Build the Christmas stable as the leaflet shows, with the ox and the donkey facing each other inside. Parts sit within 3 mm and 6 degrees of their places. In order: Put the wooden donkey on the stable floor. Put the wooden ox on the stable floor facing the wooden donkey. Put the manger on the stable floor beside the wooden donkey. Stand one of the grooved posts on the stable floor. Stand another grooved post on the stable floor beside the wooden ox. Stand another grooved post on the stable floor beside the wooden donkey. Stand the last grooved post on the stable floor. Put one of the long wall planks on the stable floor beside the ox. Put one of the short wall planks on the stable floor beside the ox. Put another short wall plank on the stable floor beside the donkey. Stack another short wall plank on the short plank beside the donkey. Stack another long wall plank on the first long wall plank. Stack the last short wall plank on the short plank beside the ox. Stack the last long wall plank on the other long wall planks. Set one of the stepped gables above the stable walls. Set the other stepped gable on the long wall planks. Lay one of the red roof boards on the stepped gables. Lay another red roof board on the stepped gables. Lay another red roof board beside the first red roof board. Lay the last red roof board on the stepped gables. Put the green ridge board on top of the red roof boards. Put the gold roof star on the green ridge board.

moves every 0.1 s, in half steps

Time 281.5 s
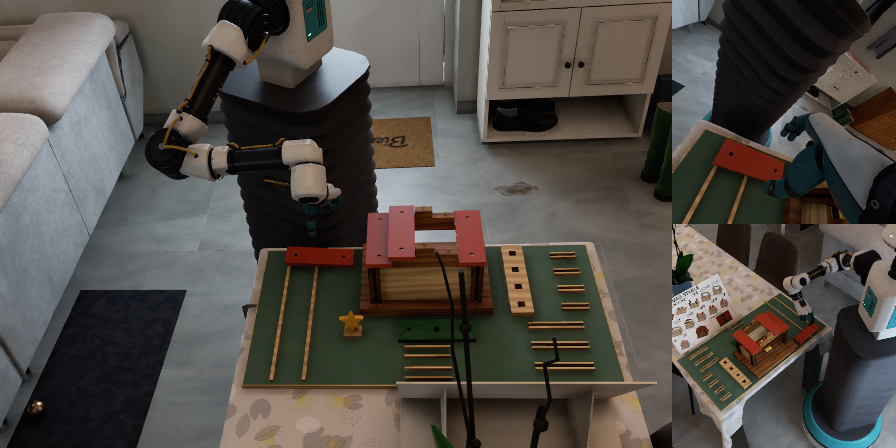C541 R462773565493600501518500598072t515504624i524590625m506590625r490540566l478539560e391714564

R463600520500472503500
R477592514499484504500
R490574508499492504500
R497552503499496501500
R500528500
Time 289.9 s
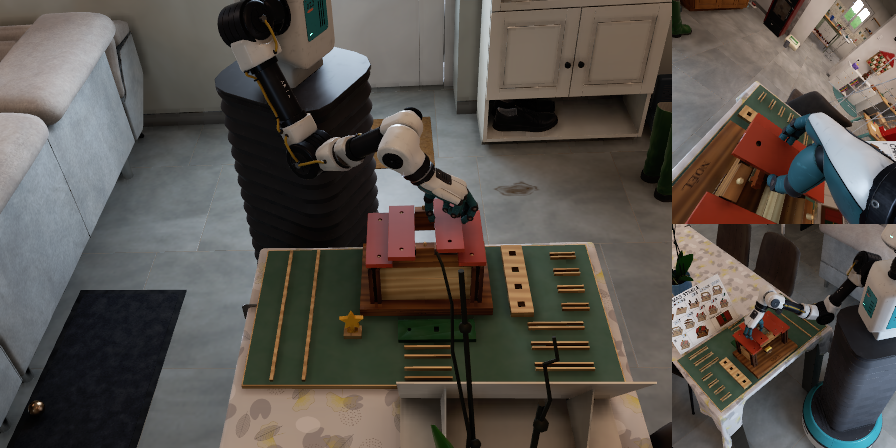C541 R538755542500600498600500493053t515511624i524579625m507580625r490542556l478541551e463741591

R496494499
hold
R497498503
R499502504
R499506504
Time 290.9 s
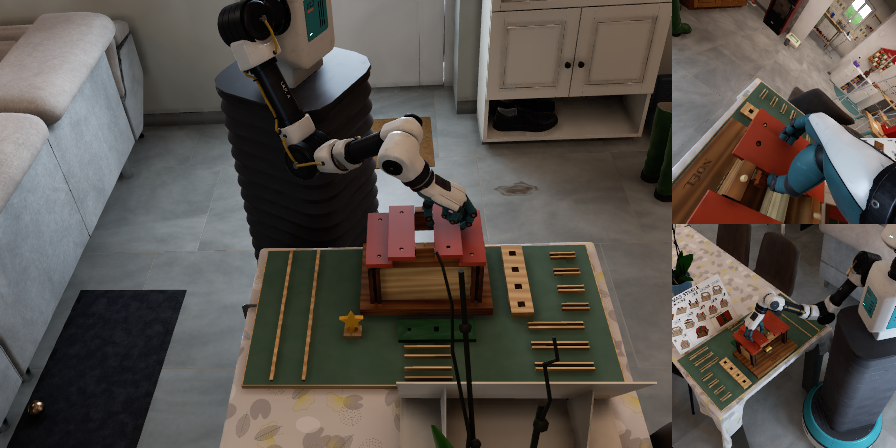C541 R538759542499600499600501492053t515511624i524579625m507580625r490542556l478541551e462742592

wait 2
Rt501509499i500495499m499496499
Rt500499500i500499500m500499500
Rt500498500i500502500m500502500
Rt500496500i500504500m500504500
Rt500495500i500508500m500507500r500499502l500499501
Rm500506500r500497503l501497503
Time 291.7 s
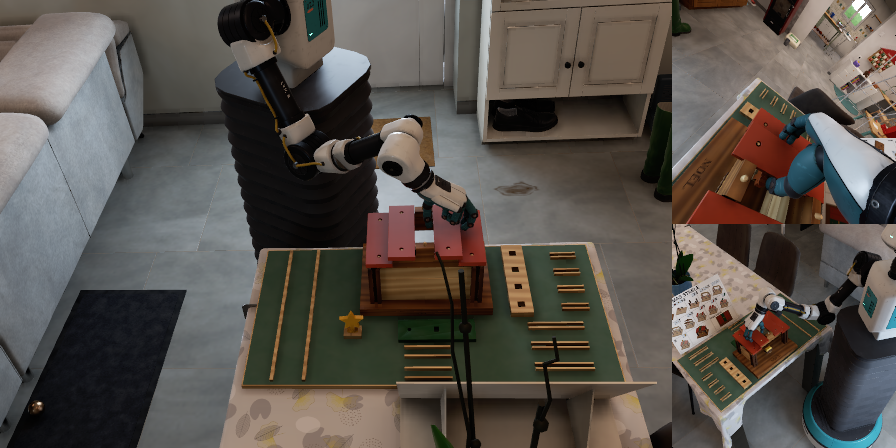C541 R538759542499600499600500492062t515507624i524583625m506584625r490542557l478541551e462742592

Rt500499500i500504500r500499506l500498505
Rr500499504l500499503
Rr500500503l500500502
Rr500500502l501500502
R499486501r500500502
R499470501r500500502
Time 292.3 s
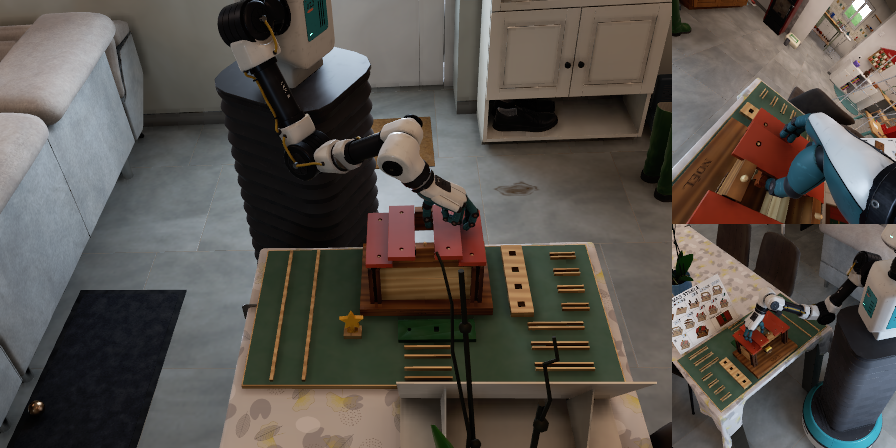C541 R538758542499600499600501492067t515506624i524587625m506587625r490540563l479539557e462742592

R497456503500502500500t500512500i500488500m500488500r500500503l500500503
R494452503500504500500
R487456502500506500500t500511500i500488500m500488500
R479466500497510500500t500510500i500488500m500488500
R467480497496516502500t500509500i500495500m500493500
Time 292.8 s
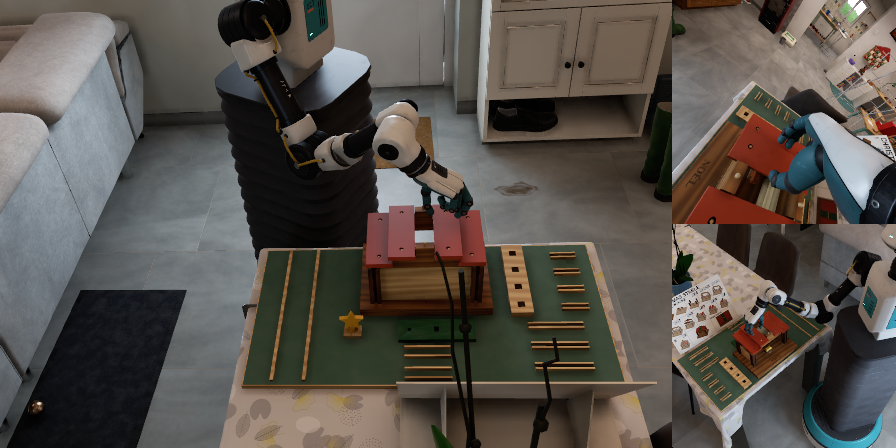C541 R535749541500600499599500487039t515519624i524573626m506573625r490540566l479539560e463740590

R456494495496524502500t500509500i500494500m500495500
R450502495496526502500t500503500i500497500m500497500
R452504494494526503500i500498500m500499500
R459502495494522503500t501506498i499495499m500495499r500500499l500500499
R470500497497516503500t500503499i500498499m500499499r500500499
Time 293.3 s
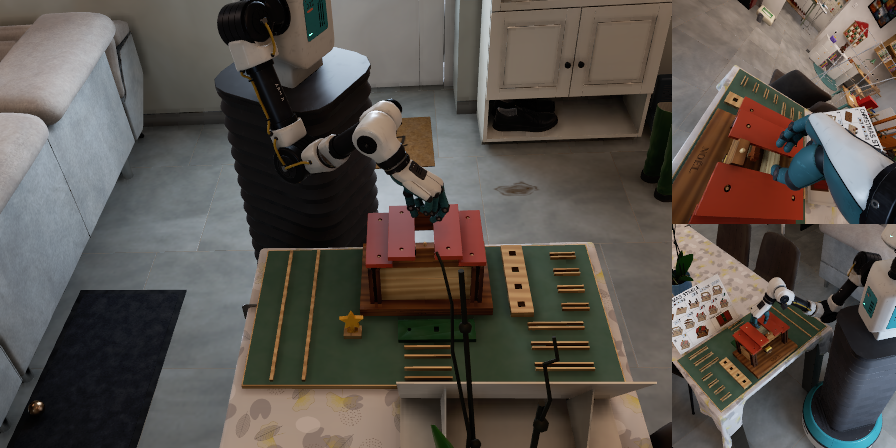C541 R525749539498600495595501469027t515526625i524567626m506567625r490540566l479539560e454744593

R482500499499510501500t501507498i500496499m500497499r500500498l500501498
R492498500t500498501i500502501m500502501r500500501l501500500
Ri500502501r500500501
hold
Rl500500501
hold
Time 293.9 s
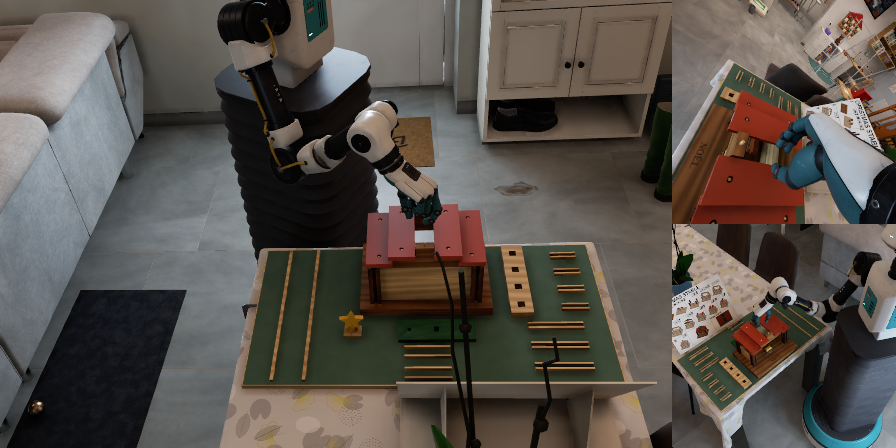C541 R521749539496600495593501463024t515528624i524566626m506567625r490540566l479539559e452745593

B502501500
B506503500
B511506500
B516509500
B521511500
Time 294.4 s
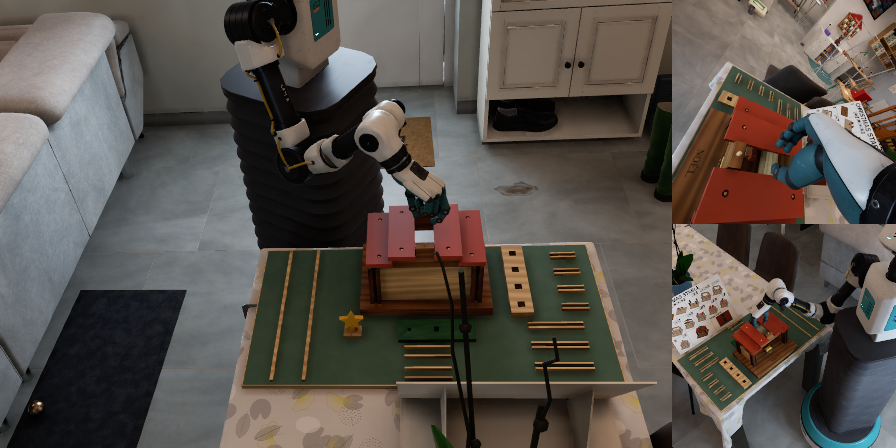C541 R527749538497600494593501463024t515527624i524566626m506567625r490540566l479539560e457745593

B525514500
B529516500
B532518500
B536520500
B540522500
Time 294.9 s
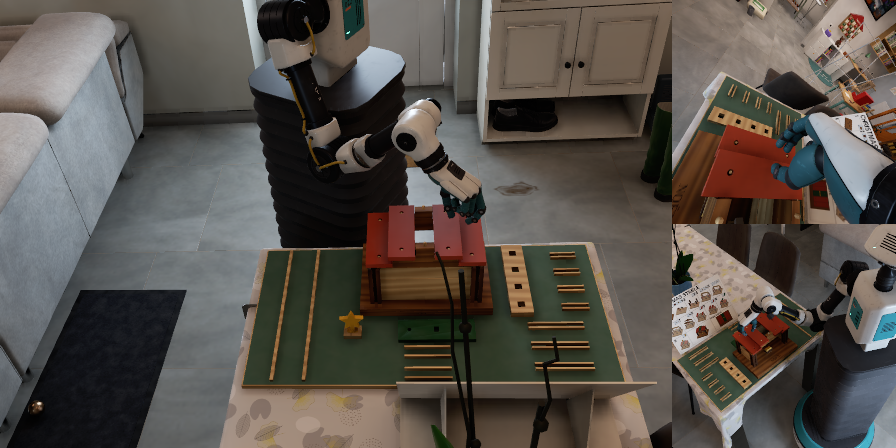C541 R544749537497600495593501463024t515527624i524566626m506567625r490540566l479539560e476745591

B543523500
B544524500
B548526500
B549527500
B551528500
